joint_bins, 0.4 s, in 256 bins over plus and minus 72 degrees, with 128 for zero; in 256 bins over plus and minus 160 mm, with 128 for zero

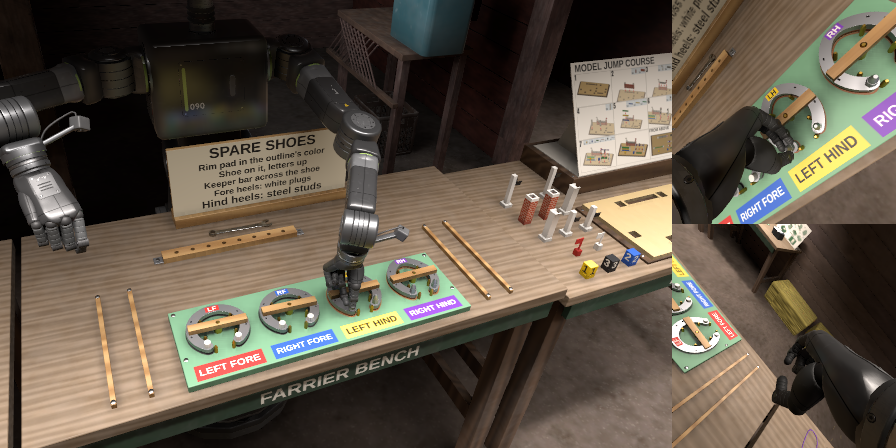R joints 90 66 -72 92 87 -71 6, 524 -357 301, 0 1 -100, 94 35 0, 10, tips 17 29 106, 17 65 108, 7 43 74, -10 40 66, -22 39 59. L joints 75 12 -82 41 83 -96 -158, 578 165 53, 37 -5 -93, 92 -10 38, 5, tips 14 -36 125, 24 -58 126, 6 -55 125, -10 -43 55, -22 -42 51. Torso joints 379. Base. Camera 1366 -294 920, -72 37 -59, 41 91 7

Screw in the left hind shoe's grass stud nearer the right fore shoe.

128 128 128 128 128 128 128 26 128 128 128 128 128 128 128 128 128 128 128 128 128 128 128 128 128 128 128 128 128 127 0 128 130 129 128 126 129 128 128 128 128 128 128 128 128 128 128 128 128 128
